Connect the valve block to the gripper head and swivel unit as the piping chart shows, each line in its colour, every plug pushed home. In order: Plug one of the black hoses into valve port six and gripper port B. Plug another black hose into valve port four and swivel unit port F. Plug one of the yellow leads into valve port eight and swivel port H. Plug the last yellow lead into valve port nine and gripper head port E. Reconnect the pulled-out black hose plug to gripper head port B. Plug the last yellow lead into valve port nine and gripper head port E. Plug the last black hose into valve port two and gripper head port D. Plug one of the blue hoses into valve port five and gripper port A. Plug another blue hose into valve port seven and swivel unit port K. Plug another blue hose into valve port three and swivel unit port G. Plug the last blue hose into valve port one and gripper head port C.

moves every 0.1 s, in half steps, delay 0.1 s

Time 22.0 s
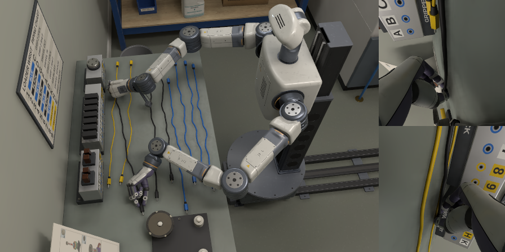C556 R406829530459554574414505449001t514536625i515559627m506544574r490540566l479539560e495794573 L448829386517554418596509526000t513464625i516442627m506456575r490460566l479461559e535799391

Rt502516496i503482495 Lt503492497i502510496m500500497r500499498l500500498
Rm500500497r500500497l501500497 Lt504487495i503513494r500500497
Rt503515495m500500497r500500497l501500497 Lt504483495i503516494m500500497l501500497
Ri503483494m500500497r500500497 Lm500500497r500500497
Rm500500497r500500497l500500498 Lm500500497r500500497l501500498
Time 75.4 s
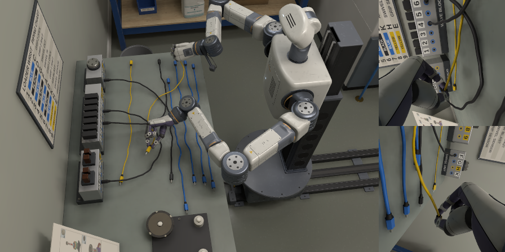C556 R478809566457554572414500449000t513536624i516556626m507544567r490542559l478541554e530787625 L458815443469554422594509469000t513464624i516445625m507455564r490457556l478458551e535788401

R501510496 L590488514
R501510496 L586488515
R501508496 L579490514
R499506496 L562494510500496498500
R500504498 L541496507
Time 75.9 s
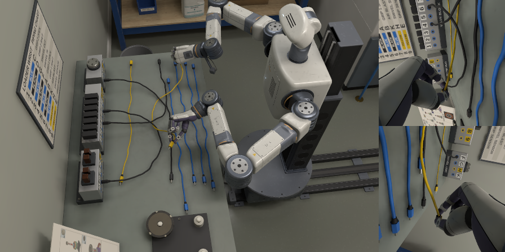C556 R478812564457554572414500449000t513536624i516556626m507544567r490542559l478541554e529788624 L480813447469554422595509469000t513463624i517444625m507455563r490457556l478458551e538787397

hold
L507500503t501494498i500506498
Lt501497499i500504499m500500501l501500501
L500500500m500500502r500501502l501501502
Lm500501503
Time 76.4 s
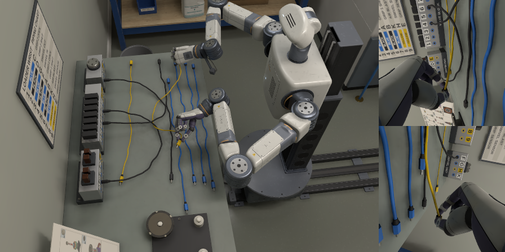C556 R478812564457554572414500449000t513536624i516556626m507544567r490542559l478541554e528788624 L486812448471554421595509470000t514464624i516444625m507455563r490457556l478458551e538788398

Lt500496499r500501502 B506500500
B518500500
B528500500
B528500500
B516500500
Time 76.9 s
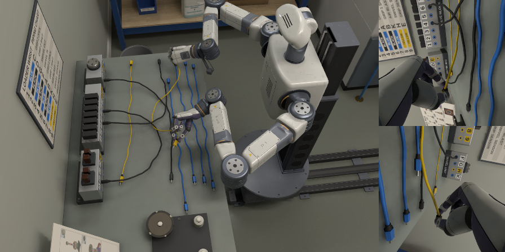C556 R473812563457554572414499449000t513536624i516556626m507544567r490542559l478541554e522788623 L480812447471554421595509471000t513464624i516444625m507456566r490458559l479459553e532788397

hold
hold
hold
hold
R496504499
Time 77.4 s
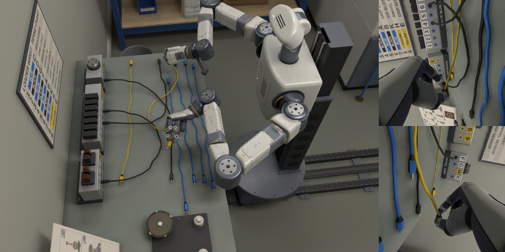C556 R469812563457554572414499449000t513536624i516556626m507544567r490542559l478541554e518788623 L476812447471554421595509471000t513464624i516444625m507456566r490458559l479459553e528788397

hold
hold
R501498504501496498500 L501498504500504500500
R499496506503490493500 L498496511500510498500
R499492513505484488500 L501492520500518498500
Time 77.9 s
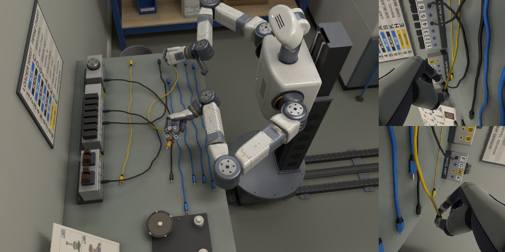C556 R468812563457554572414500448000t513536624i516556626m507544567r490542559l478541554e519788623 L476812447470554421595508470000t513464624i516444625m507456566r490458559l479459553e528788396

R500488516509478486500 L500490527501524498500
R496488517510474483500 L496488534501528496500
R487486513510470483500t500507499i501493498 L486486538501532496500
R465488508510470483500t501508498i502492497m500500499r500500499l501500499 L467486543501534496500
R445488501511468485500t501509498i502491497m500501498 L446488542501532496500m500500501l500500501
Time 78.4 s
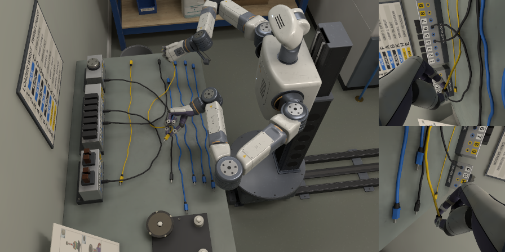C556 R467810566450555567427515433000t513536624i516556626m507544567r490542559l478541554e527785630 L474809455456555429587506450000t513464624i516444625m507456566r490458559l479459553e529786395

R424488493509468488500t501510497i501490497r500501498l500501498 L428488544501532496500t500494499i501506498e493488506
R411488488507468488500t502512496i501489496m500501498r500501498 L416488547501534496500t501493498i501507497m500499499r500499499l500500499e489488513
R408488485506468490500t502512496i502487495m500500498r500501498l500501498 L412490552501534498500t501492498i501508497m500499498r499499498l500499498
R413492481504468493500 L412492554501532498500t502491497i501509497m500500497
R417496479503468495500 L415496559501534496500t502490497i501510497m500500498r500499498
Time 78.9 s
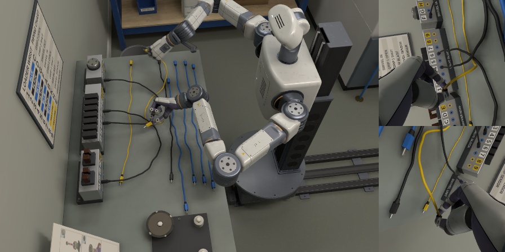C556 R447806564439556556451529418000t512537624i516555626m507545564r490542557l478542552e524782628 L455806467440558445569503428000t512464624i517444625m507455565r490458558l478459552e526784398

R420498476500466498500i501488496m500500499 L418498563501534496500l500500499
R424500473498466499500e476498477 L421500566501534498500m500499499e471492542
R430500473496466499500e476498477 L424500569501534498500t503490497
R436500472494466499500e476502475 L429500572501534498500
R442500471491466498500 L434500575501534496500
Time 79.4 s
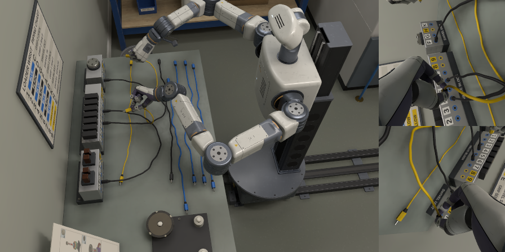C556 R427806557427558536478530407000t512537624i516555626m507545563r490543556l478542551e518782622 L434806484429560464545501411000t512463624i516445625m507455563r490457556l478458551e519782409

R446504472489468498500t503511497i502490496r500501499 L439502574501534496500
R453506474487472499500t503509497 L445506564501530498500
R460516481485478499500i501492497 L454516548502522500500
R466522487486486501500t502506498i501495498m500500501r500499501l501499501 L462524530500514500500
R476522495490494500500m500500502r500499502l501499502 L474526512
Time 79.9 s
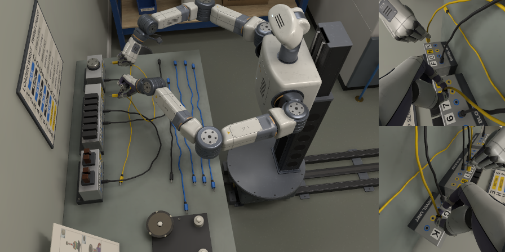C556 R413807549422562511503521402000t513536624i516555626m507545563r490543556l478542551e512785615 L419807502424563484520500402000t512464624i516445625m507455563r490457556l478458551e512781424

R487516497494498499500i501494498m500499503r500499502 L484518504
R496510499r500499502l500500502 Lt503493498i501506498
R498504500 Lt503496499i500503499m500501501r500501501l501500501
L500502500m500501502r500501502
Lm500501503l501501502
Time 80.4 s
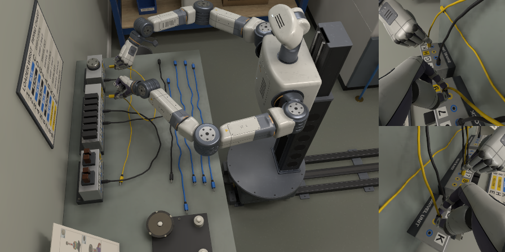C556 R409811549422563505506515401000t513536624i516556626m507544566r490542559l478541553e510788613 L415811504423563486518500402000t512464624i516445625m507455563r490457556l478458551e511783427

R500500500500500502500 Lr500501502
R500506498499498504500 L499506502500498500500
R497514497499498506500 L495514503500496502500
R495522495500498508500 L491522506501494504500
R493526496498498509500 L489524507499494504500
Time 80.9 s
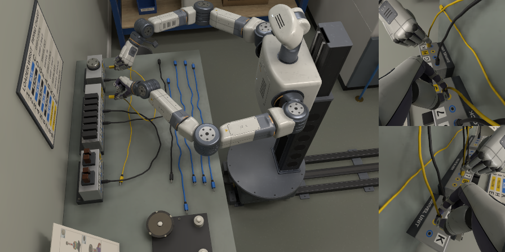C556 R409812548420560504506515401000t513536624i516556626m507544566r490541559l478541554e511789613 L414812504423562485519500402000t513464624i516445625m507456566r490459559l479460553e511784428

R491520496497498507500 L489518505
R489508498499498504500 L490508500499498502500
R490502500 L491502498
R492500502 L493500496
R493500504 L495500495
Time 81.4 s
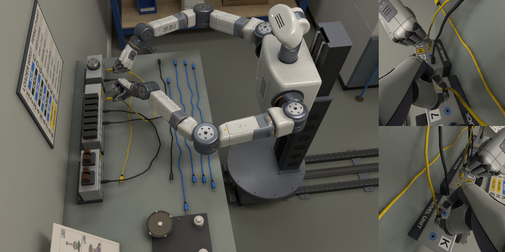C556 R407816547418556503507515401000t513536624i516556626m507544566r490541559l478541554e511792612 L412816504422560482522500402000t513464624i516445625m507456566r490459559l479460553e510786430

R495500503 L497500495
R495500503501500504500 L497500495501500504500
R496500501500498508500 L495502497500502508500
R498502500498494517500 L498504499496506517500
R500504500497492523500e515512519 L498504500494508526500
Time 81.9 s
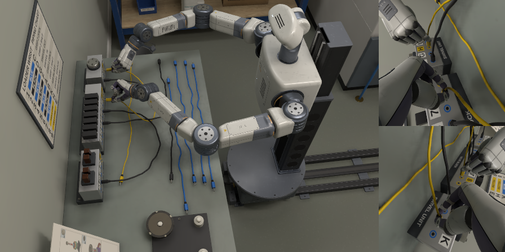C556 R405816548416554502507515401000t513536624i516556626m507544566r490541559l478541554e511793612 L411816503421558483521501402000t513464624i516445625m507456566r490459559l479460553e510787430

R500506500498492527500 L500506500495510532500
R498504500498492527500 L500506500495510532500t502494499l500500501
R498506500497492523500 L500504498496510528500t501493498i501505498
R499506502498494519500t500508498i501492498 L500504500497508521500t501492497i501506498m500500499r499499499l500499499
Rt500509497i501490497m500501499r500501499l500500499 L498504500497504513500t501491497i501507498m500500498r499499498
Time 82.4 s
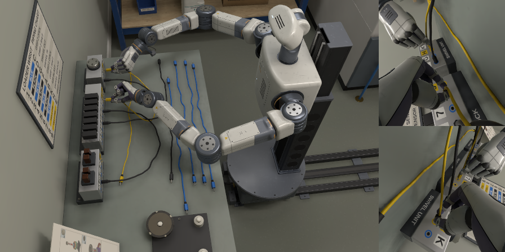C556 R405816548406535495511515402000t514536624i516556626m507544566r490541559l478541554e515798616 L410816503408536488513501401000t514464624i516445625m507456566r490459559l478460554e513796425

Rt500510497i502489496m500501498r500501498l500500498 Lt501490497i501508497l500499498
Rt501511497i502488496 L498500500t501494498i501505498m500499498r500499498
Rt501513496i502488496m500500498r499501498l500501498 Lt501492498i501506498
Lt500495499i500502499
R496502501t502512496 Lm500501501r500501501l501501501
